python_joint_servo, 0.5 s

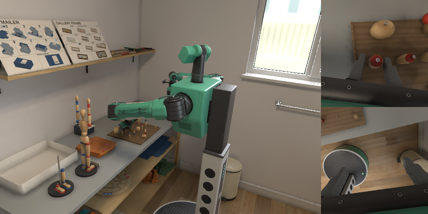R joints 21 86 -19 123 -92 94 -145, 420 -458 279, 0 0 -100, 0 -100 0, 110. L joints 75 2 -111 74 40 -55 85, 679 -105 58, 58 -13 -80, -21 -98 1, 36. Torso joints 700. Base. Camera -406 1335 927, 43 -83 -34, -88 -48 6
right.servo_j([0.368, 1.498, -0.328, 2.150, -1.607, 1.641, -2.539])
right.gripper.move(0.110)
left.servo_j([1.316, 0.037, -1.939, 1.289, 0.694, -0.961, 1.492])
left.gripper.move(0.036)
torso.move(0.700)
base.move(0.000, 0.000, 0.000)

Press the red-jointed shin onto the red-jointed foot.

left.servo_j([1.317, 0.037, -1.938, 1.289, 0.698, -0.962, 1.488])
left.gripper.move(0.000)
